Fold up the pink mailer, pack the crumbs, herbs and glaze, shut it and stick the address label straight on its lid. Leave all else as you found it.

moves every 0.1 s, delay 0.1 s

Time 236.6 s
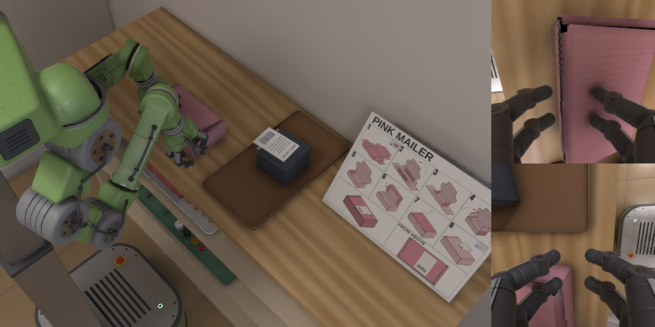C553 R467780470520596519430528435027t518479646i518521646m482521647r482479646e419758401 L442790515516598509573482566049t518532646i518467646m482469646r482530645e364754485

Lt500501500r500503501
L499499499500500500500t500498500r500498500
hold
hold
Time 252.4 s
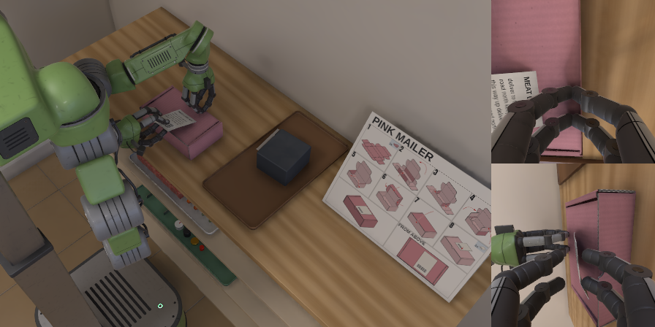C553 R441784500568538563471593476017t518484647i518517646m482518646r482483647e434768393 L468793526495600496574507567000t518503645i518494646m482494646r482504646e400743500

Rt500505500i500496500r500505500 L494481504499500501500t500488494i500521490m500522489r500479489
Rt500505500i500496500r500505500 L490482508494500507500t500489495i500519491m500520490r500481490
Rt500505500i500496500r500505500 L486487512489500512500t500490495i500518492m500519491r500482491
Rt500505500i500496500r500505500 L485489514488500513500t500490495i500517492m500518491r500483492
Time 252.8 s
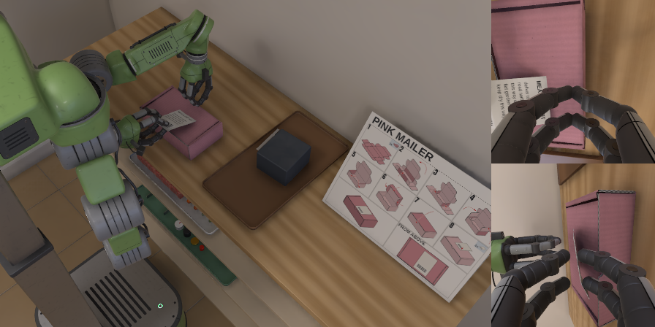C553 R441784500568537563472593476006t518490647i518512646m482519647r482489647e434767393 L464786529488599489573516566000t518504646i518494647m482494647r482504647e402737502

Rt500505500i500496500r500505500 L486491513490500512500t500490495i500516492r500484492
Ri500495500r500505500 L491495507494500507500t500497499i500507497m500509497r500493497
Ri500495500 L496498501498500503500t500498499i500505498m500506498r500495498
Rt500503499i500496498m500495499r500504498 Lt500498499i500504498m500506497
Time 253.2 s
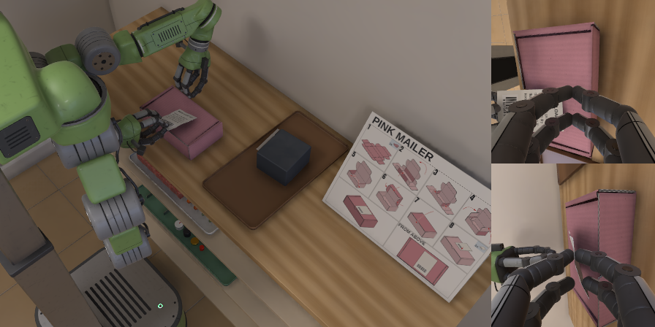C553 R442784500568538563471593476000t518495647i518509647m482519647r482495647e434767393 L459783533475594477570534563000t518505647i518493647m482494647r482505647e407725510

Rt500507497i500492496m500490497r500507496 Lt500498498r500495497
Rt500510495i500488493m500487495r500511494
Rm500492497 L499500500m500506497
Ri500488495m500496499r500506498
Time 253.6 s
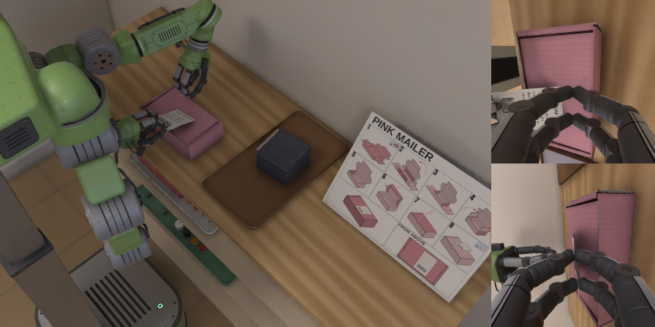C553 R441784500568537563471593476000t519496647i518508646m482512645r482500644e434767393 L459783532474594477570534563000t518506646i518493647m482494647r482506647e408725510

Rt500507497i500490496m500498500r500503499 Lr500495498
hold
Lm500505498
hold
hold
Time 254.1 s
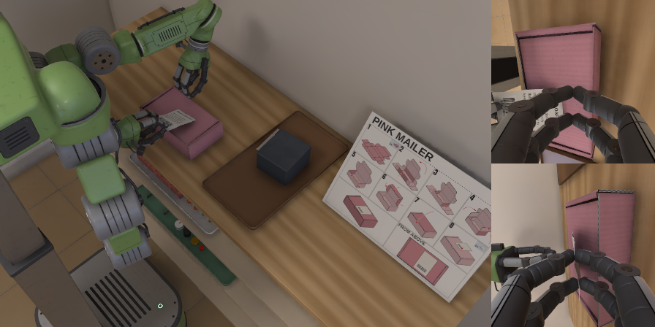C553 R441784500568538563471593476000t519496646i518508646m482513645r482500645e434767393 L459783532474594477570534563000t518506646i518493647m482494647r482506647e407725510

R501491502 L503501494501499498500t500498499r500496498
R504484505501501500500 L506502489503498497500
R508488509502502501500 L507502487503498497500
R512497513503503503500 L507502487503498496500m500504497
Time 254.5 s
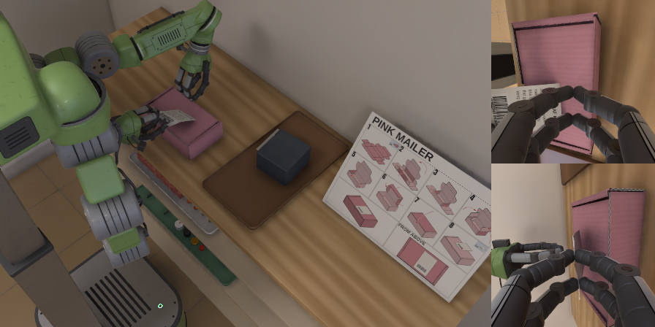C553 R443780502569537563471593477000t519496646i518508646m482513645r482500645e434767394 L461784530477595479569531565000t518506646i518493647m482494647r482506647e407727508

R514503515504504503500 L507502488503498496500
R513506514504504503500t500508496i500489495m500496499r500504498 L506502489503498497500
R508510509i500487494m500495498r500505497 L504501493502498498500r500496498
R503513503t500510495i500486494m500493498r500507497 Li500503498
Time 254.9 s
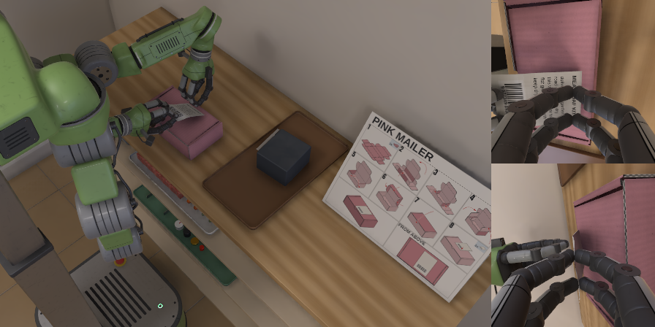C553 R449782508570537561465592483000t519496646i518508646m482513645r482500645e430769397 L465785525482597483569525568000t518506646i518493647m482493646r482506646e406732504

R500509500t500509496i500487495m500495499r500505498
Rt500507497i500489496m500498500r500503499
Rm500498499
Rt500508496m500497499 Lr500497498
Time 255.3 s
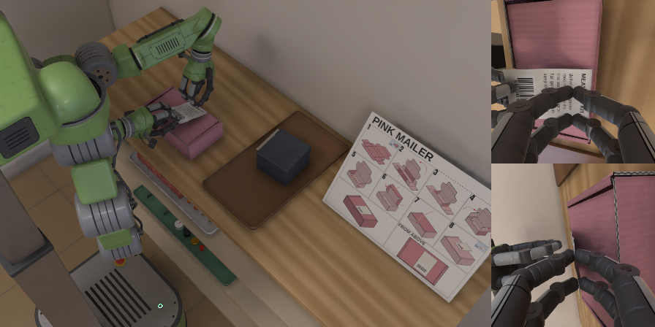C553 R449785508570537561465592483000t519496647i518508646m482513646r482500645e429769397 L465785525483597483568524569000t518506646i518493646m482493646r482506646e406732504

hold
hold
R498499499499501501500 L498503498
R497499498497501503500 L497507497
R497500498495500505500 L497510498
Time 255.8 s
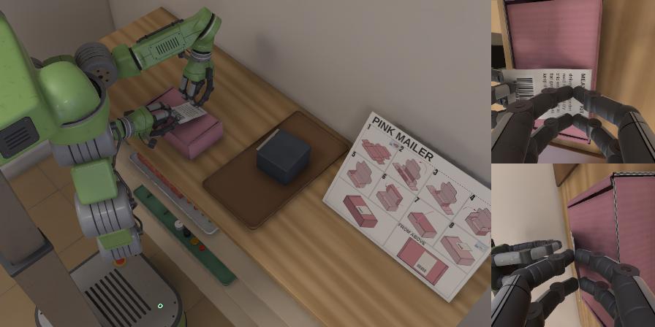C553 R449785508570538560465592483000t519496647i518508647m482513646r482500645e429769398 L465786525483597483568524569000t518506646i518493646m482493646r482506646e405733504

R498500498494500506500 L498511499m500504499
R499501499495500506500 L498512499
R499502499495500505500 L498511499
L499510499
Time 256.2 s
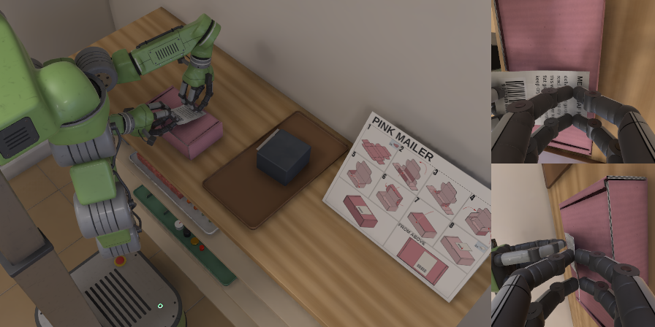C553 R448786508567548557457587476000t519496647i518508647m482513646r482500645e428769399 L464791524483597483568524569000t518506646i518493646m482493646r482506646e405737503

Rt500506497i500492496m500498499r500502498 L499509499
Rt500502499i500497499m500499500r500501499 Lt500496498i500509496m500509496r500492497
Rt500499500i500501500m500501500r500499500 L498506498t500494498i500514494m500514493r500488495
Rt500498500i500501500m500502500 Lm500515493
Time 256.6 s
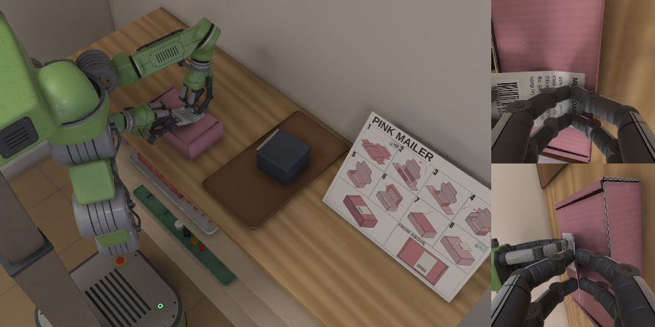C553 R448786507566551556456586474000t519496647i518508647m482513646r482499645e428769400 L464793524483597483568524569000t519504644i518492646m482493647r482505645e405738503

Rt500498500i500502500m500503500r500498500 Lt500494498i500515494
Rt500497500i500503500m500503500r500498500 Lr500488495
Rt500493500i500506500m500506500r500492500 Lm500516493
Rt500489500i500511499m500509500r500486501 Lt500494498
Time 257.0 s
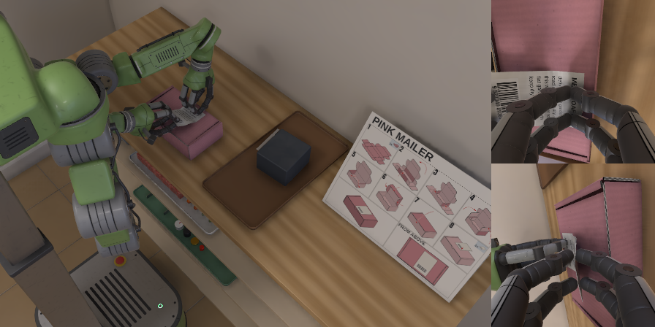C553 R448786507566551555456586474000t519494647i518510647m482515646r482498645e428769400 L465793524483597484569523569000t519503644i518492646m482493646r482504645e405738503

Ri500511500m500507501
Ri500509499m500503501r500491501 Lr500487495
Rm500499500 Lt500493498m500517493
Ri500502499m500497500r500498501
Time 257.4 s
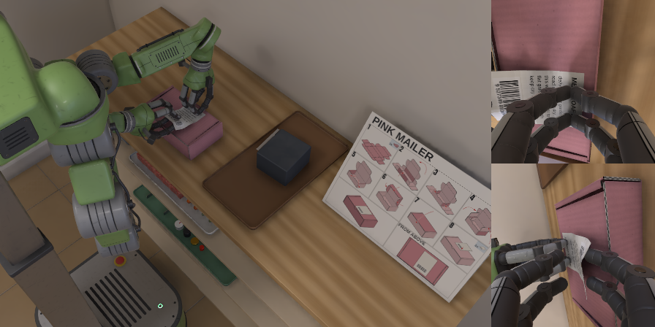C553 R448786507566551556456586474023t519483647i518522647m482524647r482484646e428769400 L465793524483597484569523569000t519503644i518492647m482493647r482504645e405738503

Ri500499500m500496500
Ri500498500m500496500 Li500516493
Ri500497500
R500500499499500501500i500497500 L497505498
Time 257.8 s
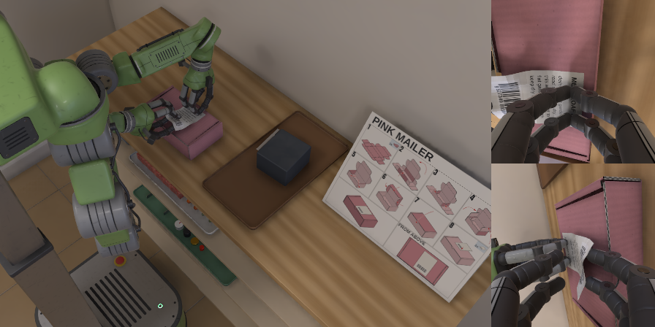C553 R448786507566551556456586474025t519482647i518523646m482520647r482482647e428769400 L465793524483597484569523569000t519502645i518492647m482493647r482503645e405738504

R500500500496498503500 L497501498
R501500502493495505500i500498500m500499500 L497496498499500501500
R501500502492494505500e498500502 L497491498497500503500e504483503
R500500501491494505500e498501502 L497487497495500505500r500486494e509474506
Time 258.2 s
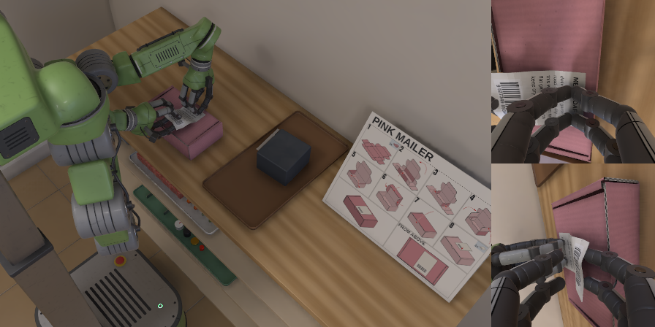C553 R449787508561557555453582467022t519482647i518520646m482519647r482482647e427768401 L464792524482597483568524569000t519504646i518493647m482493647r482504646e405738503

R500501501491495505500i500499500 L492491493494500506500
R500502502492496505500 L489498490494500506500
R500501501494496504500 L491506492496500504500
R500500501496497503500 L495510495
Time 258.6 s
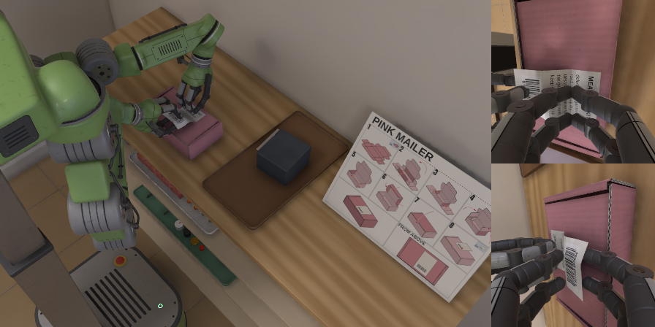C553 R449788508553568551451573453021t519482647i518519646m482518647r482482647e426768404 L461789521474593475566536566000t519504646i518493647m482493647r482504646e407730505

R499500500498499502500i500500501 L496513497
R499500499499500501500 L497511498t500495498i500511496m500512495r500490496
R498500499498500502500 L497509497t500499499i500505498m500507497r500495498
R497500498497500503500 L496508497t500497499i500507497m500508497r500493497
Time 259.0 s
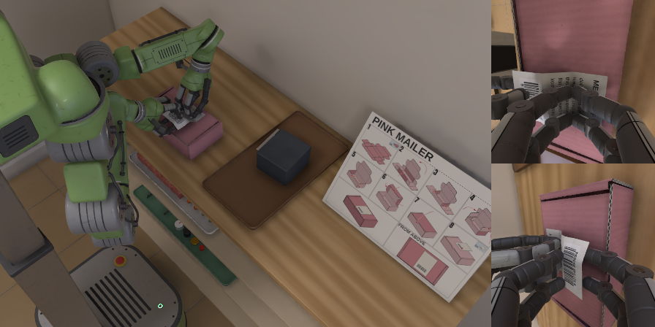C553 R449788508549572549449570449022t519482647i518521647m482518647r482482647e425768405 L460793520474593474566537566000t519504646i518493647m482494647r482505647e406732505

R496500497497500503500i500497499 Lt500494497i500513494m500514494r500488494
R495500496497500503500 Lt500492497i500515493m500516493r500486494
R496500496 Lm500517492r500486494
hold
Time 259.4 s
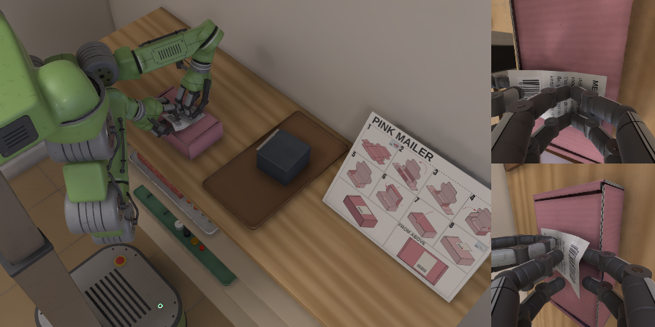C553 R447788507545576546447565446019t519482647i518517647m482518647r482482647e425767406 L461793520474593474566537566000t519503645i518492647m482493648r482504646e406732505

R498499498
Ri500502500
hold
R498500498497500503500i500502500 L497507499
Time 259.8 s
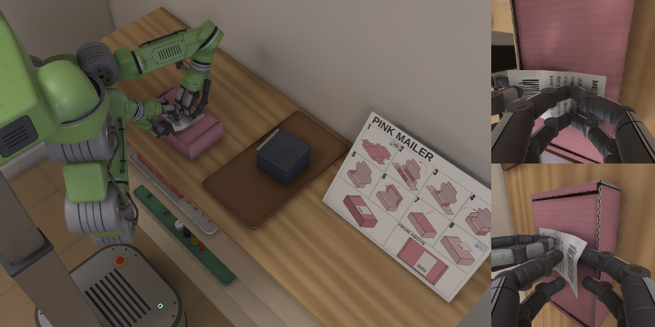C553 R447788507545577546446564445019t519482647i518517647m482518647r482482647e425767406 L460793520474593474566537566000t519502645i518492647m482493648r482503646e406733505

R497500497494500506500i500501500 L497508499
R494500495494500506500i500499500
R492500493496500504500i500499500
R495501495497500502500
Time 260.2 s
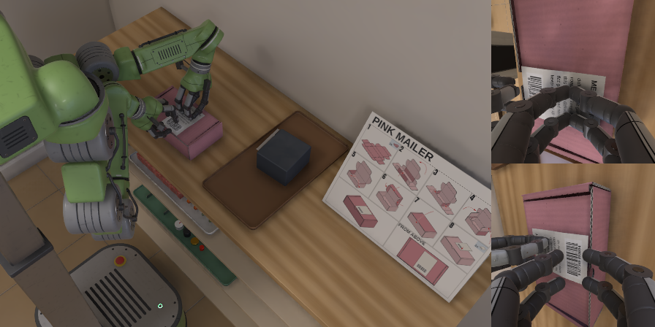C553 R445789505540582541442557442021t519482647i518519647m482518647r482482647e425766409 L460793520474593474566537566000t519501645i518491647m482492648r482502645e407733505

hold
hold
hold
R496490486 L497501499
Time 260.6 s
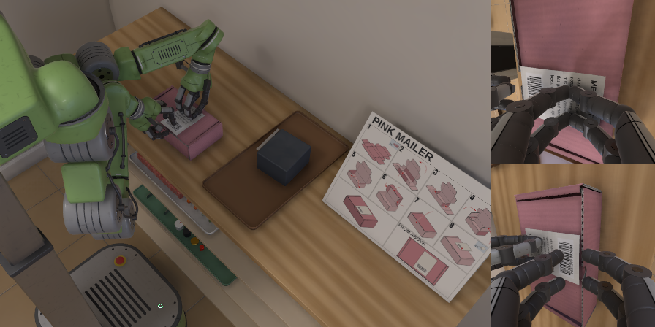C553 R444789504538584539441555440020t519482647i518518647m482518647r482482647e425766409 L460793520474593474566537566000t519501645i518491647m482492648r482502645e407733505

R495482473t500497500i500503500m500502500r500497500 L498495499500500500500t500495498r500489495
R504483465499500502500t500492500i500508500m500508500r500492500 L498490500505500495500t500500498i500510495m500511494r500495496
R515488463497500503500t500489500i500512500m500511500r500488500e500497485 L497486501509500491500t500509500i500498498m500498497r500506499e479502488
R523491463496501504500 L495490501512500488500t500515501i500490500m500489499r500514500e474506485
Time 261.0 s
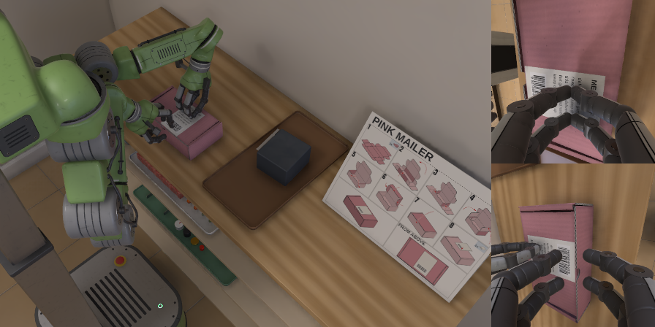C553 R444784495537584538441553440026t518479647i518521647m482521647r482479647e425764401 L460791520476594476566533567000t519504646i518492647m482493648r482504646e404733503

R527493464496500504500 L495495502513500487500i500488500m500488500r500514501
R528493465496500503500 L496499502512500488500i500491501r500510501
R528494466495501503500t500499500m500501500 L496502502510500490500
R526495469496501503500 L498503502506500494500
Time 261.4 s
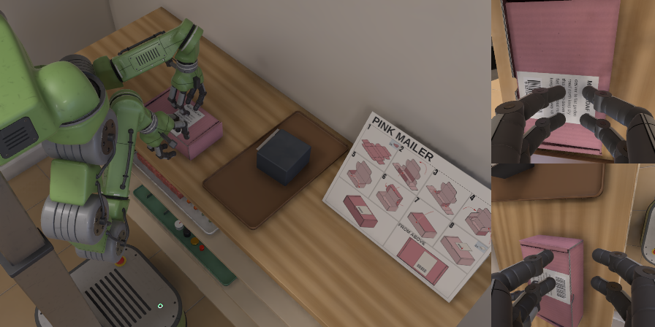C553 R456780479532589534438546437043t518471647i518530647m482529647r482470647e421763393 L459789521494600494570508571020t519518647i518483646m482483646r482518646e392738497

R522496474497500502500 L499505501
R512497484498500501500 L499507500
R504499494 L499508499
Re499489496 L499508499
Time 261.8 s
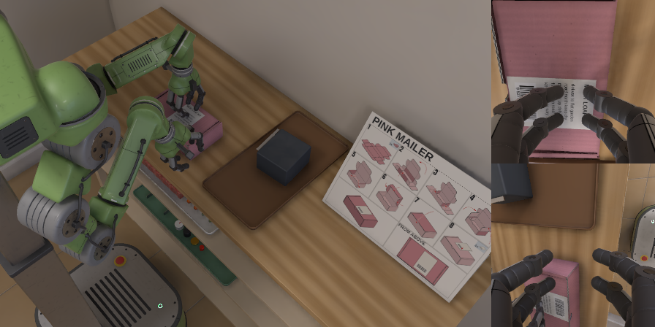C553 R465778468528591530436541435044t518470647i518530647m482530647r482470647e414761392 L459791522499600500570500571021t519519647i518481646m482481647r482519646e389742495

L499507499
L498504499
Re500495499 L498500499500500500500t500502501
L500493499r500501501
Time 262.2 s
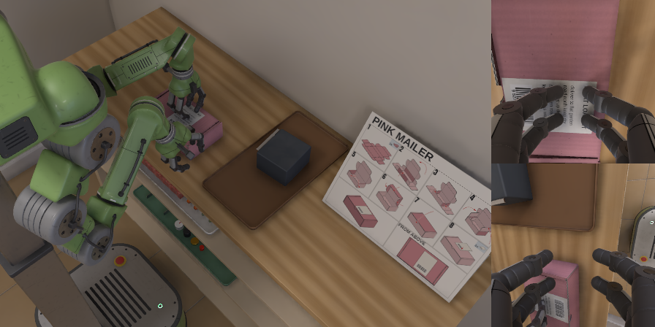C553 R465778468529591529436541435044t518470647i518530647m482530647r482470647e413759391 L459793522500600500570500571020t519518646i518481646m482481647r482518646e388743495

L502488497
L506491492
L509498488
L507506492
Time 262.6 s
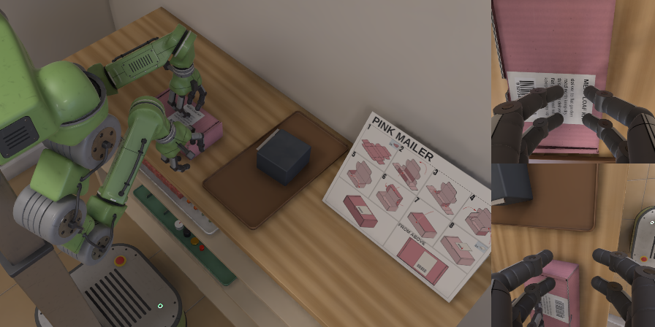C553 R465779468529591529436541435044t518470647i518530647m482530647r482470647e413759391 L461790521500600500570500571022t519519647i518481646m482481647r482519647e389741494

L502511497
L499510499
L498507500
L498504500
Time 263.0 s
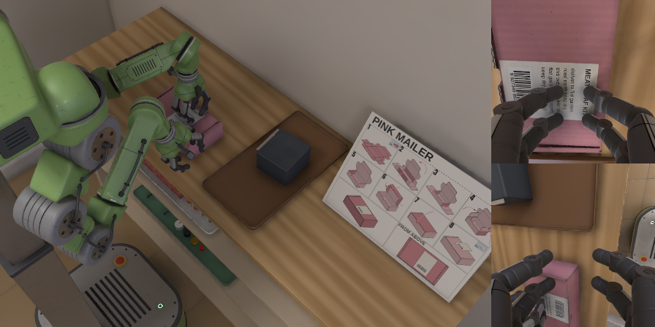C553 R465779468529591529436541435044t518470647i518530647m482530647r482470647e413759391 L463793519500600500570500571021t519519647i518481646m482481647r482519647e391743494

L497500499
L494494496
L489488490
L478490479
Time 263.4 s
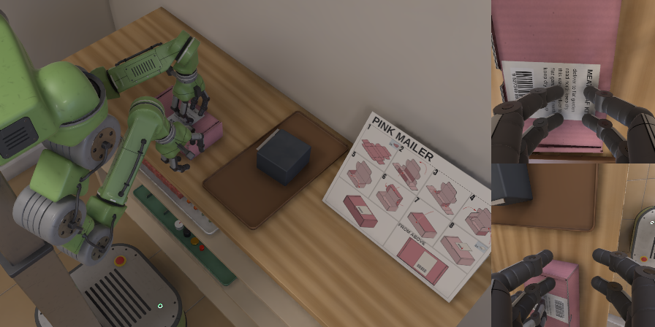C553 R465779468529591529436541435044t518470647i518530647m482530647r482470647e413759391 L462792518500600500570500571022t519519647i518481646m482481647r482519647e390743493

L468498470
L477506478
L491511492
L499512499
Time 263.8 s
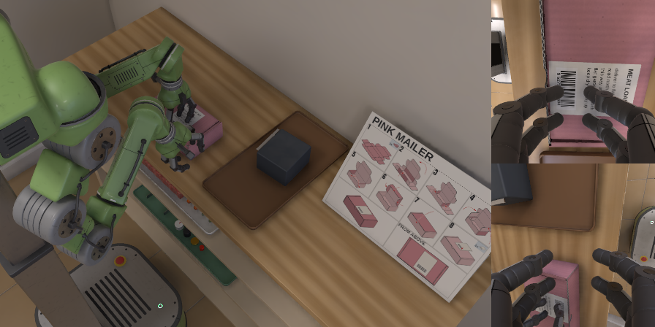C553 R465778468529591530436541435044t518470647i518530647m482530647r482470647e413759391 L452791508500600501570499571022t519519647i518481646m482481647r482519647e380745488

L501509501
L500503501
L498498500
L497491500
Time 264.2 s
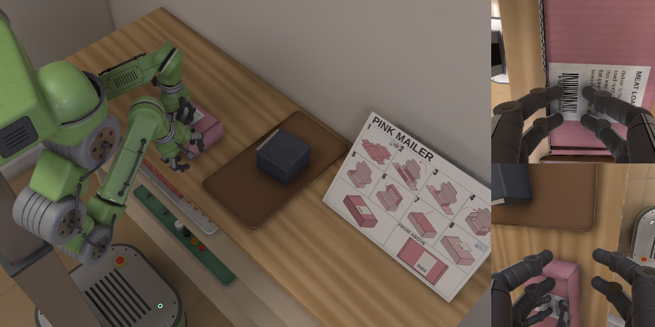C553 R465779468529591529436541435044t518470647i518530647m482530647r482470647e413759391 L452793508500600500570499571020t519517646i518481646m482481647r482517646e379746488

L496486502
L492491507
L489499511
L492506508
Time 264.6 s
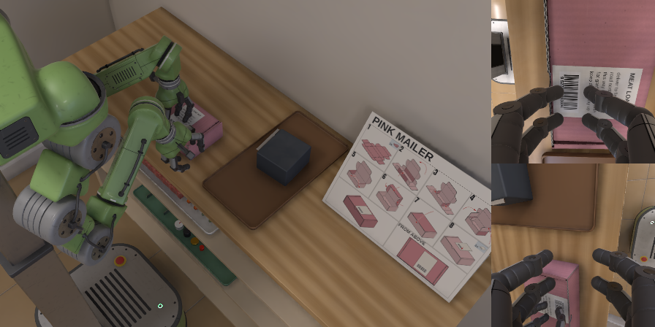C553 R465779468529591529436541435044t518470647i518530647m482530647r482470647e413759391 L451790510500600500570500571022t519519647i518481646m482481647r482519647e379744489

L496511502
L499512500
L500510499
L499507499r500501500
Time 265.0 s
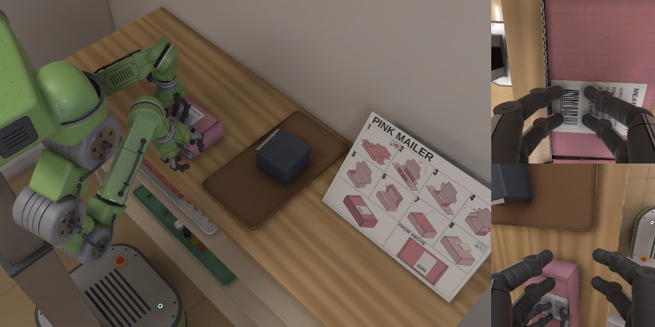C553 R465778468529591529436541435044t518470647i518530647m482530647r482470647e413759391 L449793512500600500570500571021t519518647i518481646m482481647r482518646e377746489

hold
Lt499502501r500502501
Lr500503501
Lt499503501
hold
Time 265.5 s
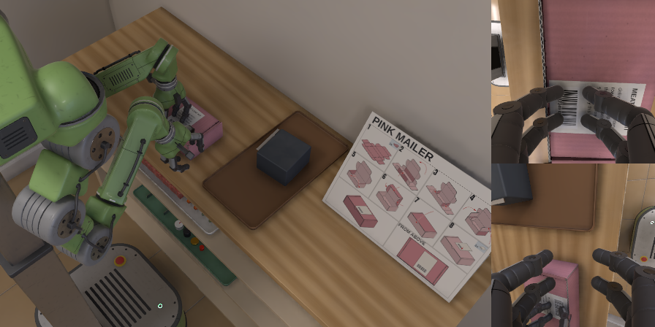C553 R465778468529591530436541435044t518470647i518530647m482530647r482470647e413759391 L449793512501600501570499571020t518518646i518481646m482481646r482518646e377746489

hold
R501500501 Lt500503501r500504501
Lt500504501r500504502
hold
Lr500504502
Lt500504502
L499502499i500499500r500505502
L499494499
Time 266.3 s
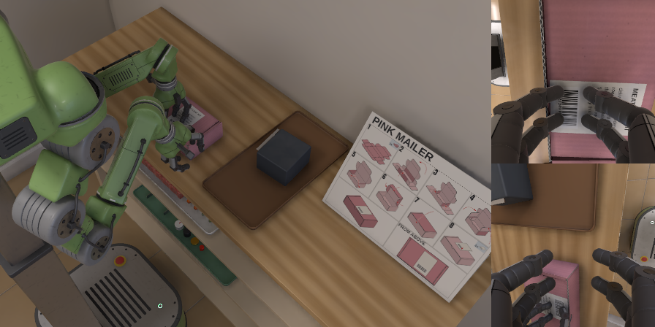C553 R465778468529591529436541435044t518470647i518530647m482530647r482470647e413759391 L449793512501600501570499571021t518518646i518481646m482481646r482518646e377746489

L498483501t500511501i500493500m500493500r500511502
L496470505t500512500i500488500m500488500r500512500
L487470514500500499500t500510499i500487500m500487500r500510499
L475480526500501497500e485498502
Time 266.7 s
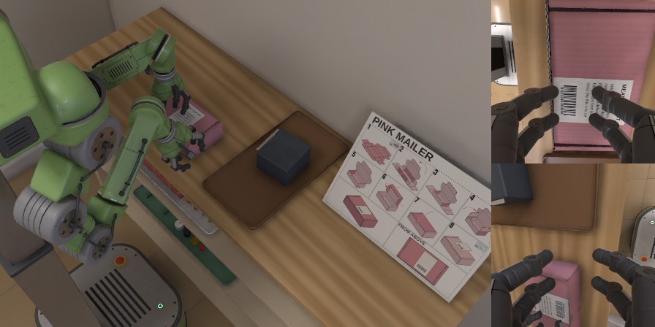C553 R465779468529591529436541435044t518470647i518530647m482530647r482470647e413759391 L448784514500600500570499571041t518530648i518473647m482473647r482530648e377743489

Re500497499 L467489535501500496500t500501499i500496500r500502499e480507502
L465494538501500496500e480507501
L465496538501500496500e483505501
L466497538501500497500e486504500
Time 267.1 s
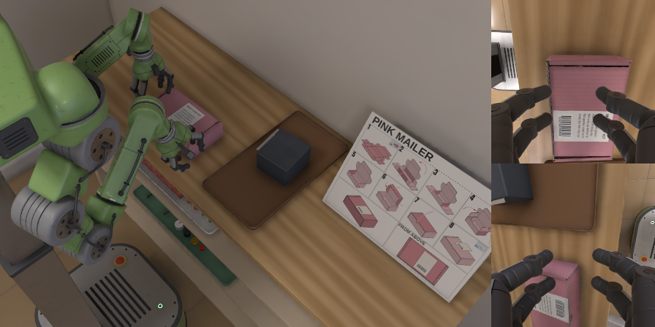C553 R465778468529591530436541435044t518470647i518530647m482530647r482470647e413758391 L434780529507600501570494571050t518533646i518467647m482467647r482533647e369743490

L469496535501500497500
L474497529501500497500
L482498519
L492499508501500500500
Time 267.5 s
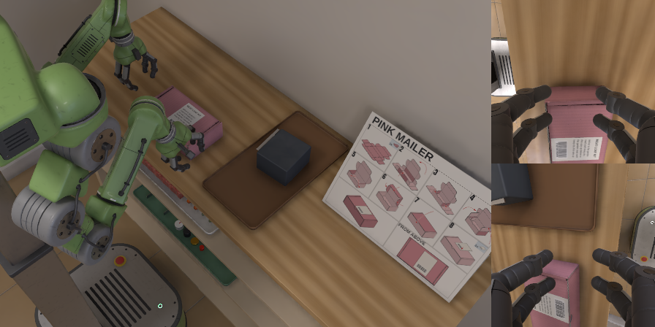C553 R465779468529591529436541435044t518470647i518530647m482530647r482470647e413759391 L421779542512599502570490571049t518533646i518467647m482467647r482533647e364744490

hold
hold
hold
hold
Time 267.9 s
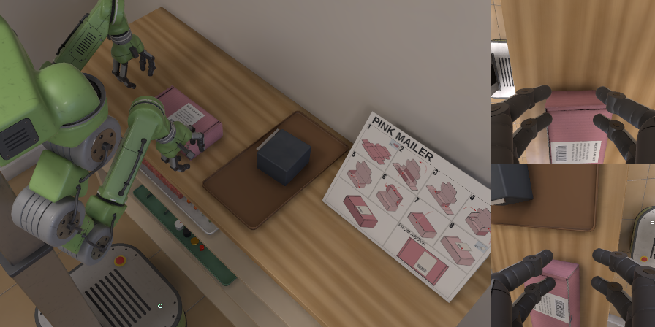C553 R465779468529591529436541435044t518470647i518530647m482530647r482470647e413759391 L420779544512599502570490571049t518533646i518467647m482467647r482533647e364744490

hold
hold
hold
hold
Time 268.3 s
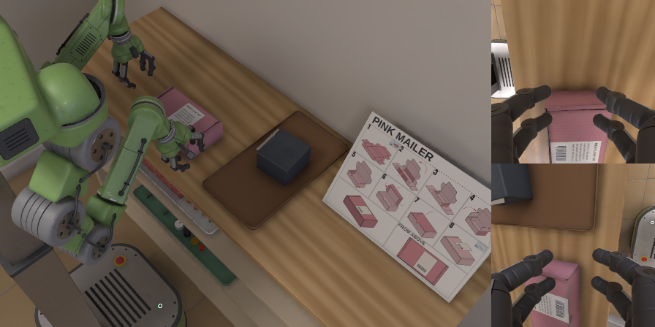C553 R465779468529591529436541435044t518470647i518530647m482530647r482470647e413759391 L420779544512599502570490571049t518533646i518467647m482467647r482533647e364744490

hold
hold
hold
hold
